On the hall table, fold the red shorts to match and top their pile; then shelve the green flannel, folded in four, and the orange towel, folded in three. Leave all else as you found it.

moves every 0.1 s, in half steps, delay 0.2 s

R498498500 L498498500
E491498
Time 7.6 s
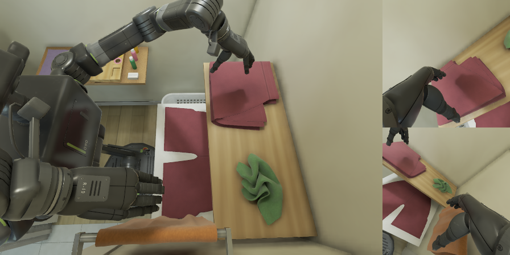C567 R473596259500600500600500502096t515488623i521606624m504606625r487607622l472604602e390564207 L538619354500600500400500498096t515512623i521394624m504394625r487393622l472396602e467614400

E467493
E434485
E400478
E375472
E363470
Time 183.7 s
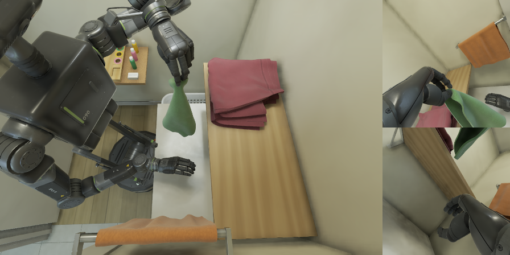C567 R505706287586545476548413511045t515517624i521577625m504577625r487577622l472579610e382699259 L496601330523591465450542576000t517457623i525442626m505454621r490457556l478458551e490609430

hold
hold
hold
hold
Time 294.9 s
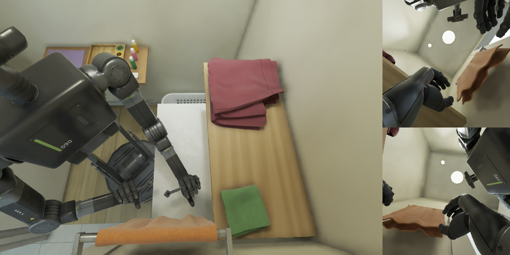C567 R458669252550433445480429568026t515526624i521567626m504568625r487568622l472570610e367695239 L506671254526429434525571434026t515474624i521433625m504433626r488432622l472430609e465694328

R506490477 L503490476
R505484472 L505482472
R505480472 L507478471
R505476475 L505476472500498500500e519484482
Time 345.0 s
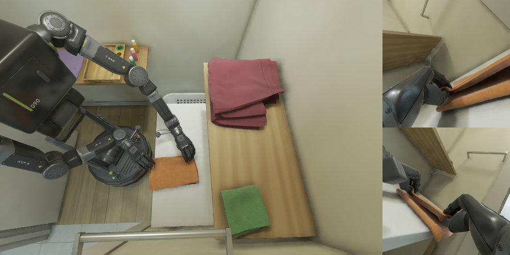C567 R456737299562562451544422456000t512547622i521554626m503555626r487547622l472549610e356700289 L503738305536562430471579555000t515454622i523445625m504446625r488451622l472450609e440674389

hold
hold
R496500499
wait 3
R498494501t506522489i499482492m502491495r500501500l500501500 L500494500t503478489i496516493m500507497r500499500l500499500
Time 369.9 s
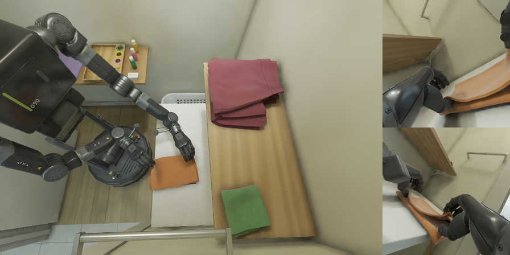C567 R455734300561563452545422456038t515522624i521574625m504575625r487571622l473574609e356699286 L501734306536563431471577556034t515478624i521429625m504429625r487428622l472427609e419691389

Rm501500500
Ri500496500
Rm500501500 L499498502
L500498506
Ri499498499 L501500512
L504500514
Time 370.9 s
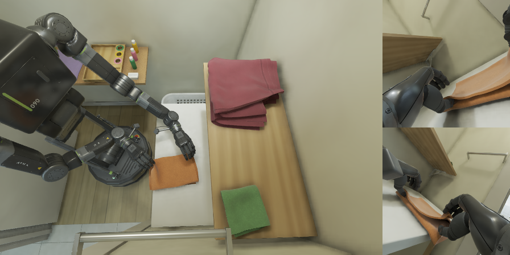C567 R455734300561563452545422456033t515522624i521570625m504571625r487571622l473574609e356699286 L502734308536563431471578556034t515478624i521429625m504429625r487428622l472427609e419691390

Ri500501500 L501498510
L500498506
Rm501501500
Ri500500501
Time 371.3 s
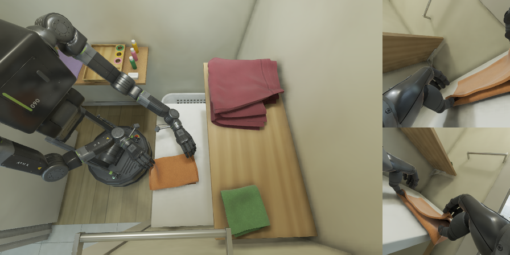C567 R455734300561563452545422456034t515522624i521570625m504572625r487571622l473574609e356699286 L502734311536563431471577556034t515478624i521429625m504429625r487428622l472427609e419691392

hold
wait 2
Rm500499500 L497498505
L495498512
L495498520
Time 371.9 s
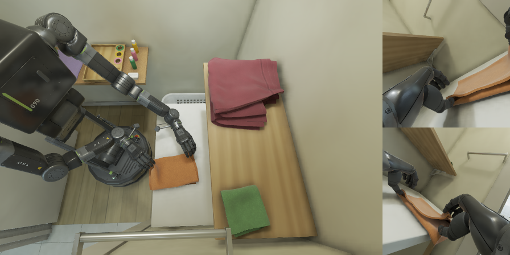C567 R455734300561563452545422456035t515522624i521571626m504573626r487571622l473574609e356699286 L502734312536563431471577556034t515478624i521429625m504429625r487428622l472427609e419691392

Rm500499499 L493496522
Ri499501499 L494490516502502499500
Rm500499499 L492484508505502503500
L494470500507504504500e507496542
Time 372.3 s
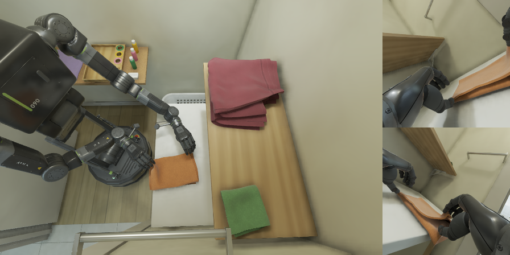C567 R455734300561563452545422456034t515522624i521570626m504572625r487571622l473574609e356699286 L501734316536563431471577556034t515478624i521429625m504429625r487428622l472427609e418692395

Rm500499500 L492462494509504504500e514492548
L491468490509504504500e515490535
L490484486507504504500e513492517
Ri500502501 L494492477505504503500e512492499
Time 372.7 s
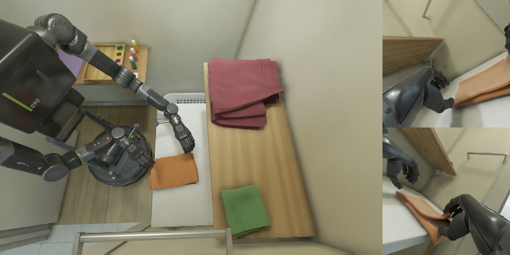C567 R455734300561563452545422456034t515522624i521571625m504572625r487571622l473574609e356699286 L500729315532568434471573561034t515478624i521429625m504429625r487428622l472427609e419692403

L493496467504502501500e513494488
L494498460504502501500
Rm501498500 L495498458504502501500
L495496458504502501500
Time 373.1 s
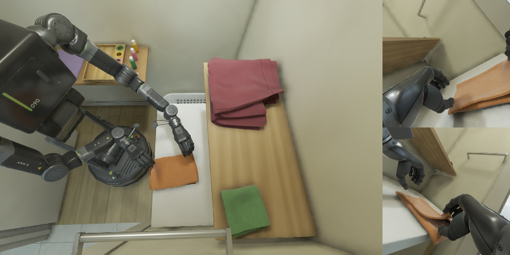C567 R455734300561563452545422456035t515522624i521571625m504572625r487571622l473574609e356699286 L498728310529571436470570565034t515478624i521429625m504429625r487428622l472427609e422690403

L494498460505502503500
Ri500501500 L496500468
L495502474502502501500
L498508484
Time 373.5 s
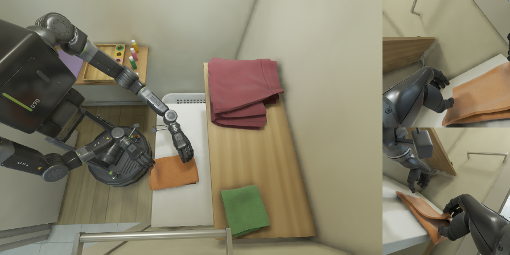C567 R455734300561563452545422456035t515522624i521571625m504572626r487571622l473574609e356699286 L498728302527573438470568567034t515478624i521429625m504429625r487428622l472427609e424689398

Rm500497499 L497514490
Ri500502500 L497518495
L495514497
Rm500498500 L498508499
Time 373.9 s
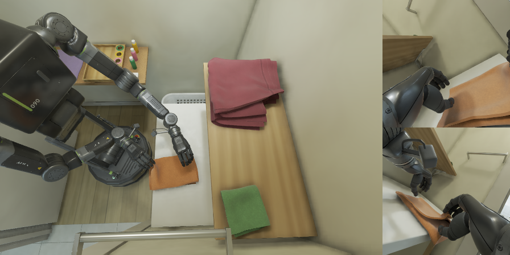C567 R455734300561563452545422456034t515522624i521571625m504571625r487571622l473574609e356699286 L498730300527574438471567568034t515478624i521429625m504429625r487428622l472427609e424688395

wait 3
L498498501
hold
Rm500500499 L499498502
Ri500501501
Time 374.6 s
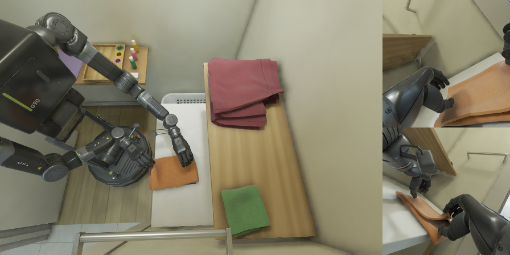C567 R455734300561563452545422456034t515522624i521572625m504570625r487571622l473574609e356699286 L497732299527574438471567568034t515478624i521429625m504429625r487428622l472427609e423689393

hold
hold
Rm501500500
hold
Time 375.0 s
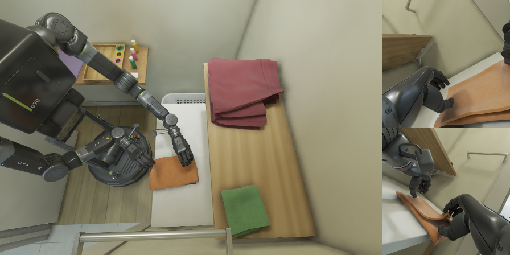C567 R455734300561563452545422456035t515522624i521572626m504571625r487571622l473574609e356699286 L497732300527574438471567568034t515478624i521429625m504429625r487428622l472427609e423689393

L498500499
Ri500500499 L498502499
Ri500499499m500501501 L498504501
L500506500
Ri499499500 L500506500
L499504498
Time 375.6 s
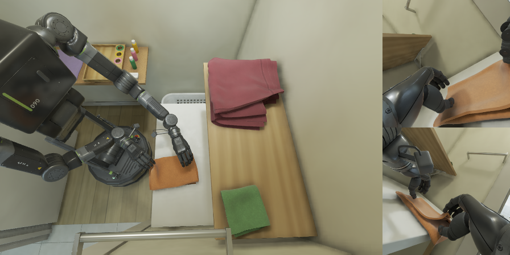C567 R455734300561563452545422456035t515522624i521572625m504571625r487571622l473574609e356699286 L497733300527574438471567568034t515478624i521429625m504429625r487428622l472427609e423689393

L498504501
L498504499
Rm500501500 L498504501
Ri500498499 L498504499
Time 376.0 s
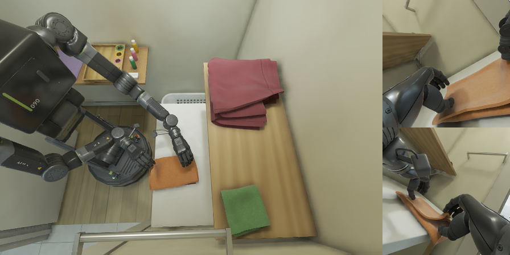C567 R455734300561563452545422456035t515522624i521572626m504571625r487571622l473574609e356699286 L497735300527574438470567568034t515478624i521429625m504429625r487428622l472427609e423689391

L500506500
L500506500
L500504500
L498504501
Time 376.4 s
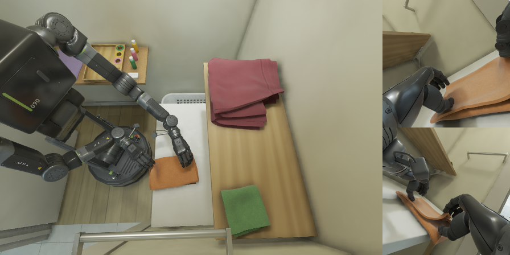C567 R455734300561563452545422456034t515522624i521571625m504571625r487571622l473574609e356699286 L497736300527574438470567568034t515478624i521429625m504429625r487428622l472427609e423689390

Ri499499500 L498506499
L498506499
Rm499502500 L498506499
Ri500498500 L500506500
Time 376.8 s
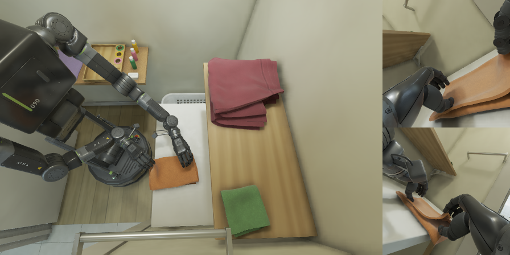C567 R455734300561563452545422456034t515522624i521572625m504571625r487571622l473574609e356699286 L497737300527574438471567568033t515477624i521429625m504429625r487428622l472427609e423689389

Ri500498501 L500508500t500502500
L500508500t500503501
Lt500504501
Rm501500501 L499498498t500506501
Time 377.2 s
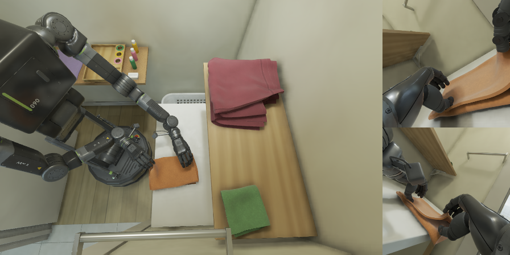C567 R455734300561563452545422456035t515522624i521571626m503572625r487571622l473574609e356699286 L497738300527574438471567568031t515475624i521429625m504429625r487428622l472427609e423689388

hold
Ri500500499 Lt500507501
Ri500501499
Lt500506501
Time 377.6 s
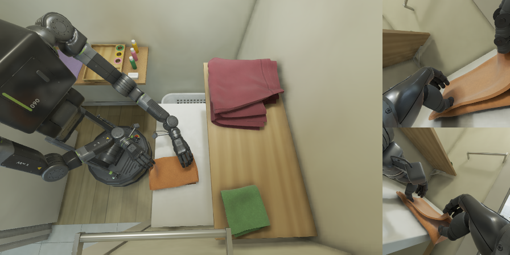C567 R455734300561563452545422456034t515522624i521570626m504572626r487571622l473574609e356699286 L497738299527574438471567568032t515476624i521429625m504429625r487428622l472427609e423689388

Lt500506501
Rm501499499 Lt500507501
hold
R496498499500498500500i500501500
R493498498500496500500
R489498497498492501500m500499499
R486498495498490499500
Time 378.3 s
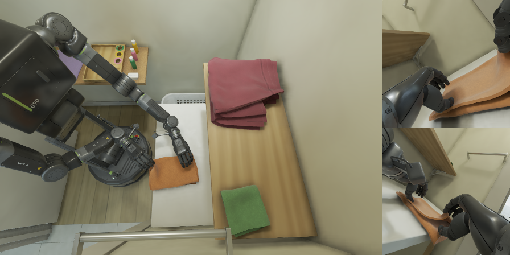C567 R455734300562563453546422456035t515522624i521570625m505572625r487571622l473574609e356699285 L497738299527574438471567568033t515477624i521429625m504429625r487428622l472427609e423689388

R484496494498490499500i500502501 Lt500507500
R482496494499488498500m500498500
R482496494499486498500
R482498492498486499500 Lt500508501
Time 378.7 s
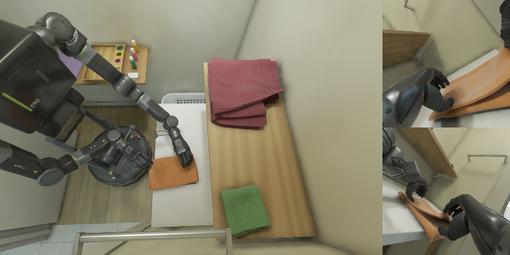C567 R452734300565562457548422461035t515522624i521572626m504572625r487571622l473574609e352699280 L497738299527574438471567568033t515477624i521429625m504429625r487428622l472427609e423689388

R482498492498486499500m500499500
R482498492498484499500
R482498494498482499500i500499499m500501500
R482498492498482499500
